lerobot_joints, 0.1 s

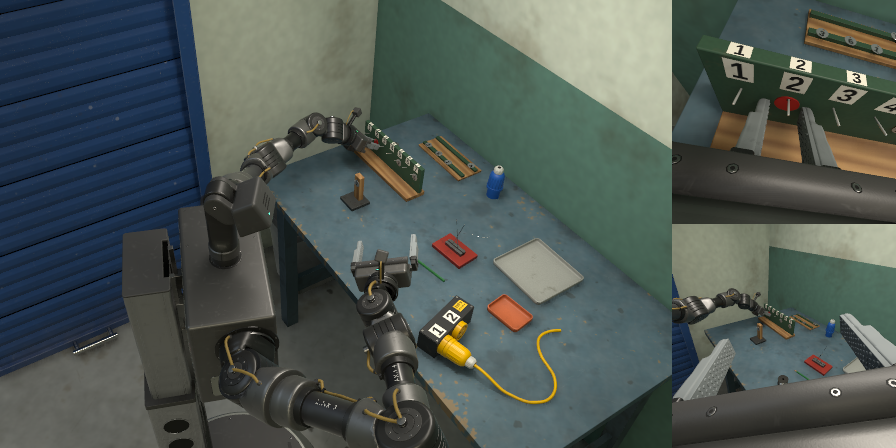R joints 124 48 -107 144 0 -22 -84, 400 -19 448, 34 94 -7, 90 -30 31, 110. L joints 34 59 -1 44 -40 -15 -133, 603 817 70, 76 29 -58, 36 -93 0, 31. Torso joints 685. Base. Camera 42 -1031 1531, 17 70 -69, 98 -21 3
{"right_j1.pos": 124.5, "right_j2.pos": 47.6, "right_j3.pos": -107.0, "right_j4.pos": 143.8, "right_j5.pos": -0.1, "right_j6.pos": -21.6, "right_j7.pos": -83.7, "right_grip.pos": 100, "left_j1.pos": 34.0, "left_j2.pos": 59.2, "left_j3.pos": -1.1, "left_j4.pos": 44.0, "left_j5.pos": -40.1, "left_j6.pos": -15.4, "left_j7.pos": -132.8, "left_grip.pos": 28, "t1.pos": 684.5, "forward.pos": 0.0, "left.pos": 0.0, "turn_left.pos": 0.0}

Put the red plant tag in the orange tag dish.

{"right_j1.pos": 124.4, "right_j2.pos": 47.6, "right_j3.pos": -107.0, "right_j4.pos": 143.8, "right_j5.pos": -0.1, "right_j6.pos": -21.6, "right_j7.pos": -83.7, "right_grip.pos": 100, "left_j1.pos": 34.5, "left_j2.pos": 59.1, "left_j3.pos": -1.4, "left_j4.pos": 43.6, "left_j5.pos": -40.0, "left_j6.pos": -15.3, "left_j7.pos": -133.1, "left_grip.pos": 20, "t1.pos": 684.5, "forward.pos": 0.1, "left.pos": 0.0, "turn_left.pos": 0.0}
